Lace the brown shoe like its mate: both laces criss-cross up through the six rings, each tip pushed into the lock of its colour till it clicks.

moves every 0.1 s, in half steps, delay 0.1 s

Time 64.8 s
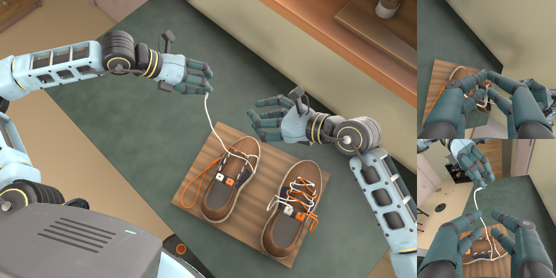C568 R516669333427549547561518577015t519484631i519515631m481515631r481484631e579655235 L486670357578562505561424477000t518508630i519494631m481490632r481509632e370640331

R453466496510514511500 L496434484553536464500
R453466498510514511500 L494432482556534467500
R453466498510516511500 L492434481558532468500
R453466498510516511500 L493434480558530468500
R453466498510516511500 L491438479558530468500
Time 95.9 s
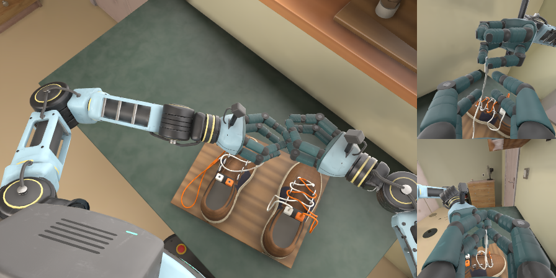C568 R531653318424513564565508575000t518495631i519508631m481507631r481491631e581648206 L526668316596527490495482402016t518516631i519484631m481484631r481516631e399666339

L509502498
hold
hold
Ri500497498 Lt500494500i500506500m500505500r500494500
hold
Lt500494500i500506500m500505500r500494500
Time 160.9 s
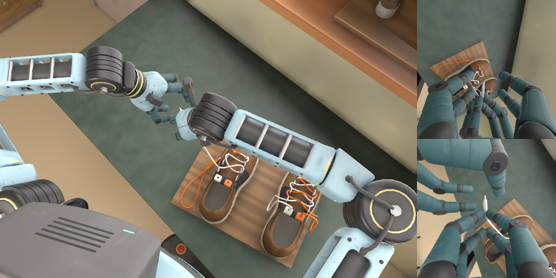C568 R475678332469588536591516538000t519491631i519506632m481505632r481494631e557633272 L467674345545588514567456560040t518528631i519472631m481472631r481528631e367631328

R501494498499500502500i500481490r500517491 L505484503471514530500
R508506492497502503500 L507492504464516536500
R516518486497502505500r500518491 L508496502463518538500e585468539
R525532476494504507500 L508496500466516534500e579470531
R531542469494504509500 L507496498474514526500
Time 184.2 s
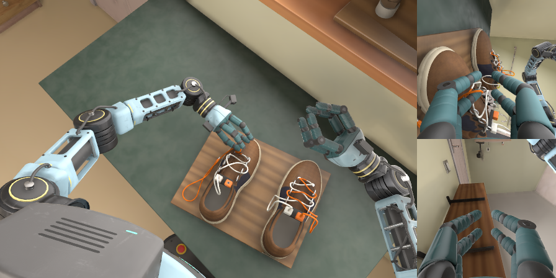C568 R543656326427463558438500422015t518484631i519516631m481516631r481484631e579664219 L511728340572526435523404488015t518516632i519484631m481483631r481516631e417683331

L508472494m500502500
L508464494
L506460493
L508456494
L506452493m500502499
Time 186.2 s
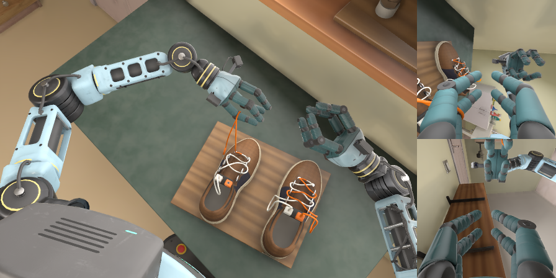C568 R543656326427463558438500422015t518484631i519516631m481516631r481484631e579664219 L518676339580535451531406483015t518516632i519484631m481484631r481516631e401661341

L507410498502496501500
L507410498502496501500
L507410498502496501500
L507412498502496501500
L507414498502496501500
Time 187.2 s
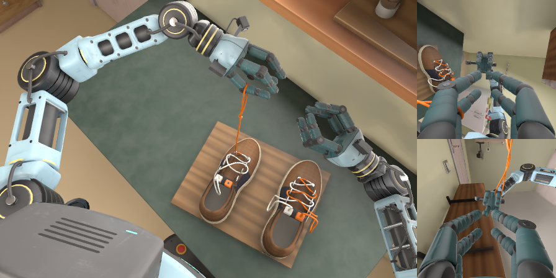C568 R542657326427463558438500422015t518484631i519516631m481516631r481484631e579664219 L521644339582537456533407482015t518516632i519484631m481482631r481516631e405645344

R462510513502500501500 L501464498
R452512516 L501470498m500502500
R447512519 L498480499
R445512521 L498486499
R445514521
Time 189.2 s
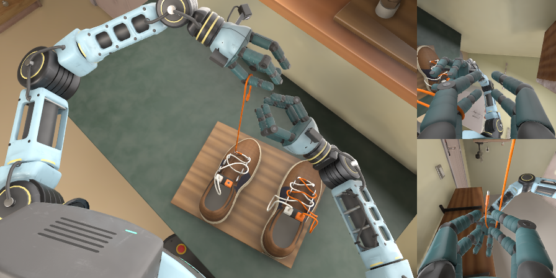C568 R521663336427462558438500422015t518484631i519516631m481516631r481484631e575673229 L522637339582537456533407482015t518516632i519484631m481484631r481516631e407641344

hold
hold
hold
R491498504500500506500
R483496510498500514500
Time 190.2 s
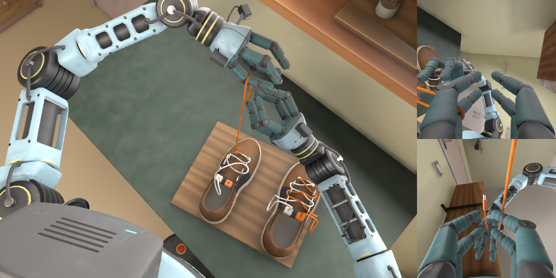C568 R516661340433454558438492422015t518484631i519516631m481516631r481484631e572677233 L522637339582537456533407482015t518516632i519484631m481484631r481516631e407641344

R485490509
R491494504
hold
hold
Rt500506500i500496500m500495500r500504500
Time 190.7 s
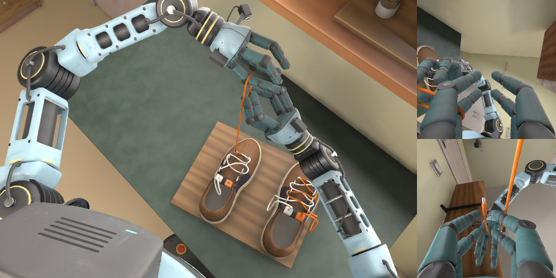C568 R514660342433453558438491422015t518484631i519516631m481516631r481484631e570678236 L522637339582537456533407482015t518516632i519484631m481484631r481516631e407641344

hold
Rt500506499i500495500m500495500r500504500
Rt500506499i500495500m500495500r500504500
Rt500505500i500496500m500495500r500504500
Rt500504500i500495500m500495500r500504500
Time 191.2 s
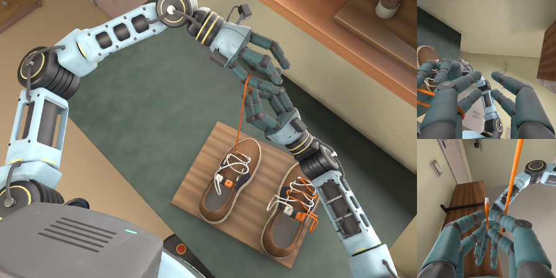C568 R514660342433453558438491422003t518492631i519511631m481510631r481489631e570678236 L522637339582537456533407482015t518516632i519484631m481484631r481516631e407641344

Rt500499500i500500499m500495500r500504500
Ri500500499m500495500r500504500
Rm500495500r500504500
Rm500494500r500505500
Rr500506500 Lm500500499
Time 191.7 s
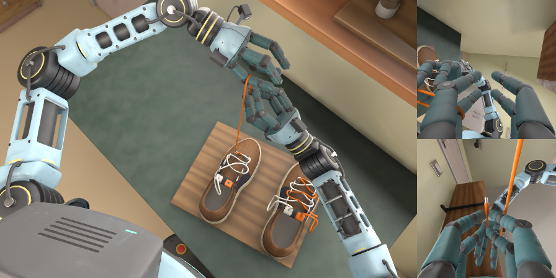C568 R514660342433453558438491422004t518492631i519511631m481505632r481492632e570678236 L522637339582537456533407482015t518516632i519484631m481484631r481516631e407641344

Rr500507499
Rt500503499i500497499m500492496r500507497
Rt500506497i500491497m500487493r500511494
Rt500507497i500490496m500485492r500513493 Lm500500501
Rt500504499i500493498m500489495r500510495
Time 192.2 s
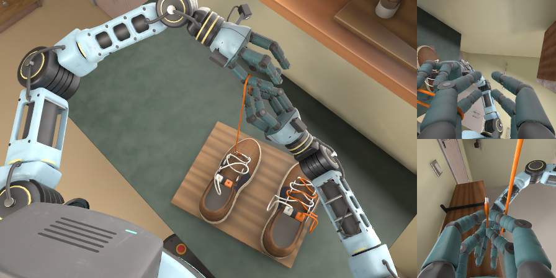C568 R514660342433453558438491422001t518493630i519510631m481504633r481493632e570678236 L522637339582537456533407482015t518516632i519484631m481484630r481516631e407641344

Rt500503499i500495498m500491496r500509496
hold
hold
R497500495495498497500m500490496 L495502497504504499500t500494500i500505500m500506500r500495500
R496504491490496491500t500504499i500494498m500490495 L488508497509510498500
R493510486480490482500m500489495r500510496 L476516498518518494500t500494500i500505500m500506500r500495500
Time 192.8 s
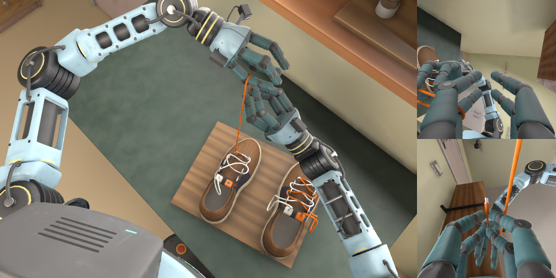C568 R514660342433454558439491422001t518493631i519510631m481504633r481493632e571678236 L522637339581538456533407481011t518513632i519486631m481486631r481514631e407641344

R493516480472486474500 L465526499527528491500t500494500i500505500m500506500r500495500
R490522475461482467500t500505498i500493497m500488494r500511495 L457536499536536489500t500494500i500505500m500506500r500495500
R491528473454478463500i500491497m500487494r500512495 L450546501541542486500t500494500i500505500m500506500r500495500
R490532475452478461500t500506497i500490496m500486493r500513494 L448554503543546486500t500494499i500505500m500506499r500495500
R492534477451478458500r500514494 L447560505543546486500i500506500m500506499r500495500e492520498
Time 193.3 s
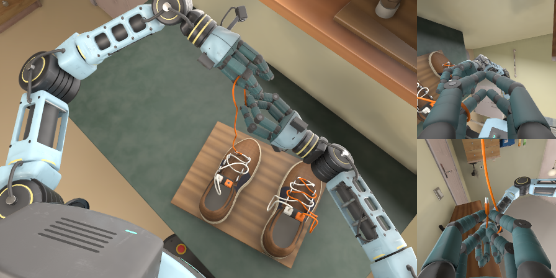C568 R512665338420482557445483418000t518493631i519510631m481504633r481493632e577666233 L514644339574542448519412456000t518505632i519492632m481494632r481508631e405645344

R491536481453478459500 L449566505543546486500t500495499i500507499m500506499r500494499e494518498
R490538483452478461500 L451570506543544486500i500508499r500493499
R490542485454478461500 L452572508540542488500t500494497i500508496m500507497r500493497
R489544489456480462500 L456574509538540487500t500493497i500509496m500508496r500492496
R488546491458482464500 L458578510538540489500
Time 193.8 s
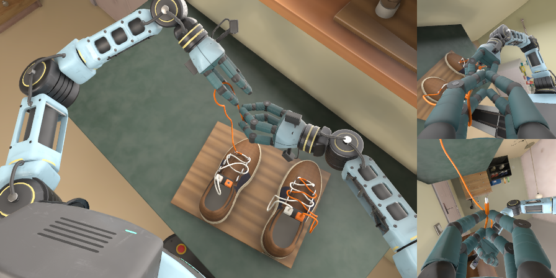C568 R510673334412520544452470418000t518494631i519510631m481504633r481493632e580648237 L504657341562552441494428431000t518504633i519493633m481494633r481507633e403649343

R485548494462482465500 L463580509536538489500
R485550496463482468500 L464582509534536490500m500508497r500492497
R484552498464482470500 L466584510534534490500t500493497
R484556500466484470500 L469584508531532492500
R483560502468486471500 L471586509529530491500
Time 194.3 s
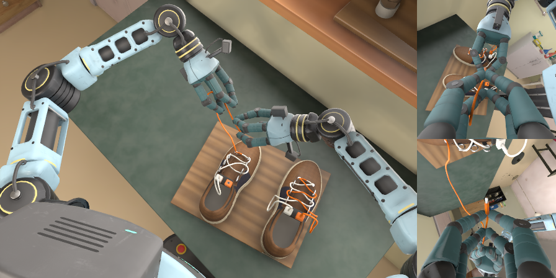C568 R507684333416548523454458421000t518494631i519510631m481504633r481493632e576638248 L497674343551562440470448420000t518504633i519492633m481495633r481507632e401654343

R483564502472488474500e454480571 L473588507527528493500
R485568502473488476500e454490564 L476590506525526492500
R485570502475488479500 L478592505522522494500e495520495
R487574503478490480500 L480594505520520493500
R487580503482492483500 L482596504518518494500
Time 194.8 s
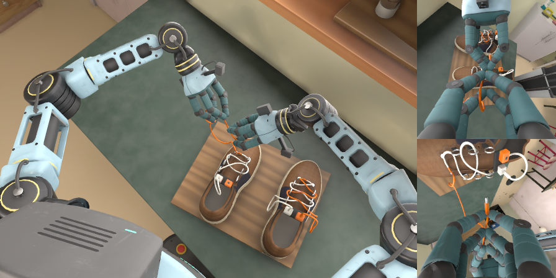C568 R504698333424564505454451426000t518494631i519510631m481504633r481493632e568635261 L492692345544569443453464420000t518504633i519492633m481495633r481507632e400659341

R489582501485494486500 L487596503516516496500
R492582500489494489500 L489590501513512497500
R494576498492496492500 L492584500511508499500
R496568499493496494500 L494572498507506498500
R497558497 L497562497504504499500
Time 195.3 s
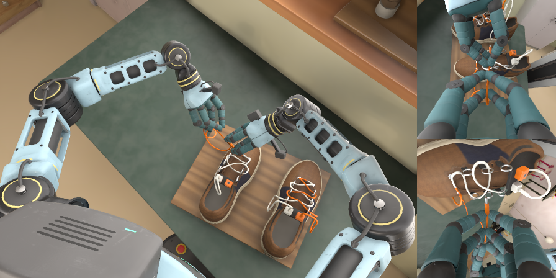C568 R503714334429571495453448429000t518494631i519510631m481504633r481493632e561641270 L490711346541573445444473422000t518504633i519492633m481495633r481507632e399664340

R499548498499500498500 L499548498
R499538498 L499540498
R501528498 L499528498
R501518496 L499518498
R501510496
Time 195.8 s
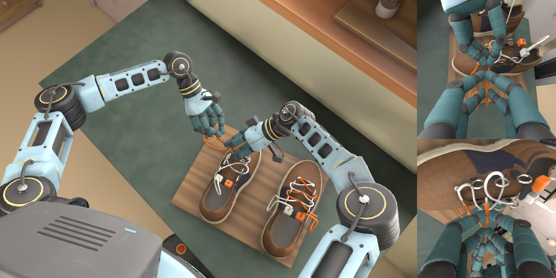C568 R502723334430571493453447430000t518494631i519510631m481504633r481493632e558647272 L489720346541574446443474422000t518504633i519492633m481495633r481507632e401668339

L501504498
hold
hold
hold
R499498498
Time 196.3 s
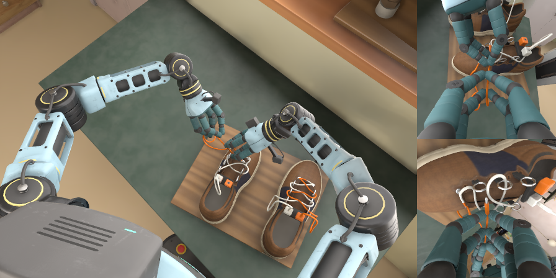C568 R502724334430571493453447430000t518494631i519510631m481504633r481493632e557648272 L489721346541574446443474422000t518504633i519492633m481495633r481507632e401668338

hold
L501498496
hold
hold
hold
hold
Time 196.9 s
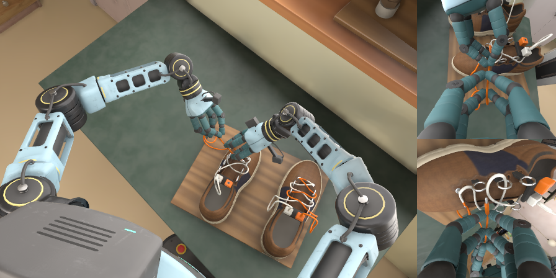C568 R502724334430571493453447430000t518494631i519510631m481504633r481493632e557648272 L489721346541574446443474422000t518504633i519492633m481495633r481507632e401668338

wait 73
R501504496 L501502498
R501510496 L502506499
R503516497 L506512502
R503518497 L508516502
R503514495
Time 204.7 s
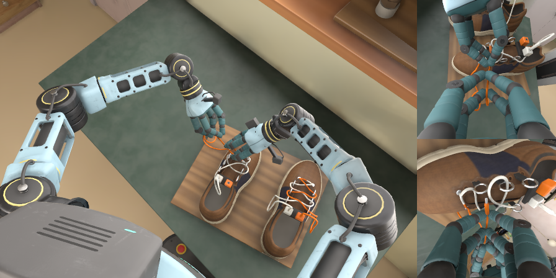C568 R502726334430571493453447430000t518493631i519510631m481504633r481493632e557649272 L490722346541574446443474422000t518504633i519492633m481495633r481507632e402669338

R503508495 L505508497
R506504493 L505504495
R508502492 L506502491
R511502489 L511502489
R516502486 L515502483
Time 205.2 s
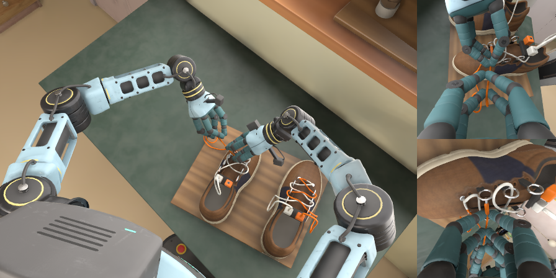C568 R503728333430571494453447430000t518493631i519510631m481504633r481493632e557650272 L491724346541574446443474422000t518504633i519492633m481495633r481507632e403670338

R521504483 L518502480
R524504481 L520502478
R519502482 L518502480
R516502486 L515500483
L509500490
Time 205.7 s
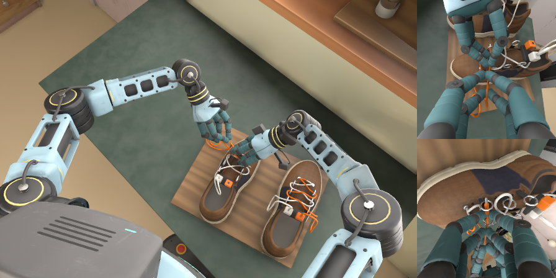C568 R507729330430571494453447430000t518493631i519510631m481504633r481493632e560650269 L495725343540574446443474422000t518504633i519492633m481495633r481507632e405671338

hold
hold
R501500496
hold
hold
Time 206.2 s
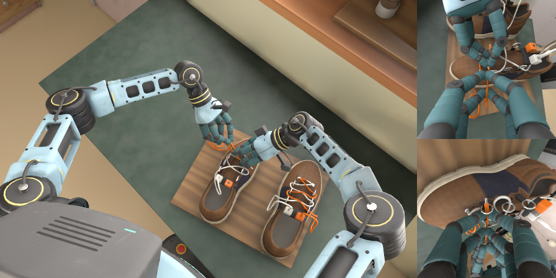C568 R508729330430571494453447430000t518494631i519510631m481504633r481493632e561650269 L496725342541574446443474422000t518504633i519492633m481495633r481507632e406671338

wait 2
Rr500513493
Rt501502499i500495498m500493496r500507496
Rt501497500i500500499m500503498r500499498
Rt501494500i500503500m500509498r500495499
Rt500493500i500503500m500508499r500495499
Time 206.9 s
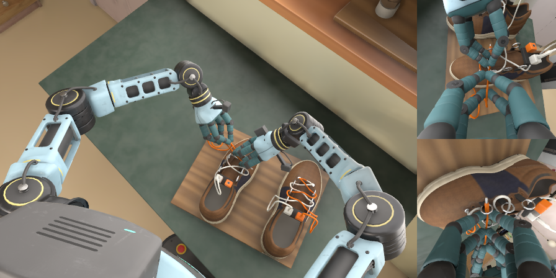C568 R508729330430571494453447430002t518493630i519511631m481506632r481492631e561650269 L496725342541574446443474422000t518504633i519492633m481495633r481507632e406671338

Rt500493501
Rt500493501
Rt501494502
hold
Rt501495502
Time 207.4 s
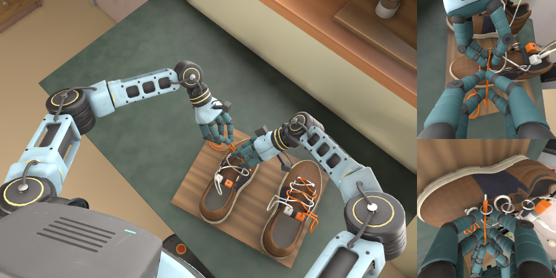C568 R508729329430571493453447430009t518488630i519513631m481513631r481487631e561650269 L496725342541574446443474422000t518504633i519492633m481495633r481507632e406671338

R501500498
R501498498 L501500496
R502494501t500495502
R505484505 L503500495
R506474508
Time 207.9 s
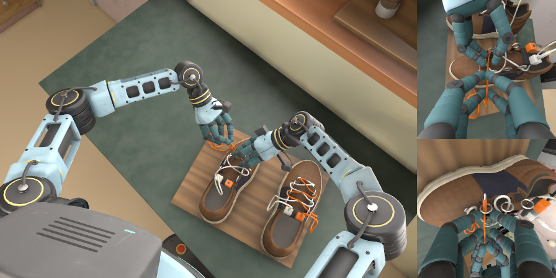C568 R509728330430571493452447430011t519486631i519513631m481513631r481487631e561650269 L496725342541574446443474422000t518504633i519492633m481495633r481507632e406671338

R511470505501498496500t500500501
R518474496502496492500t500501499i500502500m500502500r500498500
R528488480502492484500 L499498496
R536500464504490476500t500501499
R543512454506488470500r500499500
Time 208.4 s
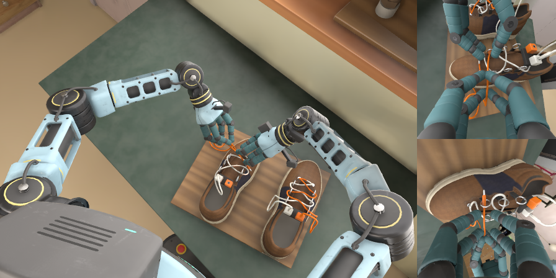C568 R512724329434575492452450428014t519484631i519515631m481514631r481486631e562646268 L496725341541574446443474422000t518504633i519492633m481495633r481507632e406671338

R546514452506486470500
R538514456505488472500
R530510466504490478500e512484485
R518506478e506492493
Re503500497
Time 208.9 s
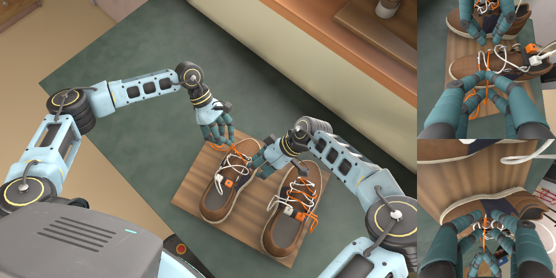C568 R520727321450586491449462423014t519485631i519515631m481515631r481485631e566639264 L496725341541574446443474422000t518504633i519492633m481495633r481507632e406671338

R503500495
hold
hold
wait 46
R497502497499504498500t500501500m500499500r500501500
R495506495499506498500t500503499i500496499m500495499r500504499e499508502
